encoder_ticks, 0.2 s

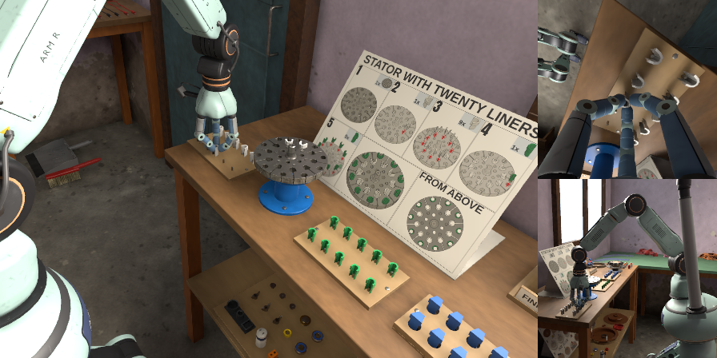R joints -25 27 101 -6 42 28, 433 213 40, 0 0 -100, 100 3 0, 8, tips 0 -11 146, 10 6 146, -11 6 146. Torso joints 200. Base. Camera 16 -510 568, 50 62 -60, 81 -59 7
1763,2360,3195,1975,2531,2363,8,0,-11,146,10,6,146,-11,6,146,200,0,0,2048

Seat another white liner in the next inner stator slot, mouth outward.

1763,2360,3195,1975,2531,2363,0,0,-9,145,7,4,144,-7,4,144,200,0,0,2048
